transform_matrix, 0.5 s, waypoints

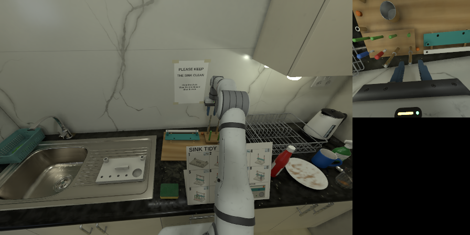R 736 -154 1100, 0 0 -100, 8 100 0, 34. Base. Camera 11 143 1634, 79 -6 -61, -8 -100 0
matrix: -0.997 0.080 -0.002 0.736 0.080 0.997 0.002 -0.154 0.003 0.001 -1.000 1.100; gripper: 0.034
base: 0.000 0.000 0.000

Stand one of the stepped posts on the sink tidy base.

matrix: -0.997 0.082 0.003 0.736 0.081 0.997 -0.003 -0.156 -0.004 -0.003 -1.000 1.050
